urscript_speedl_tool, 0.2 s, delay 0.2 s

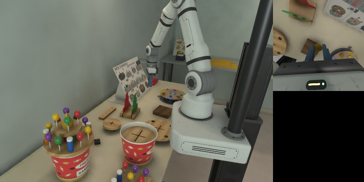R 108 455 1207, 0 100 0, -8 0 100, 24. Base. Camera 642, 1 39 92, 100 -4 0

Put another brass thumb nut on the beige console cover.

speedl(in_tool([-0.237, 0.095, 0.029, 0.03, 0.00, -0.82]), a=5)
rq_move(255)
set_base([0.000, 0.000, 0.00])
